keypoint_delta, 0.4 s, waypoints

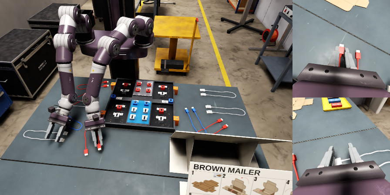R -471 785 527, -29 52 -80, -96 -15 25, 44. L -236 793 501, 18 70 -69, -97 0 -25, 17. Base. Camera 837, 0 69 72, 100 0 0

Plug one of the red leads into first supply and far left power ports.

R593505478540502504535514489 L573461510531500508498499502 B500500500
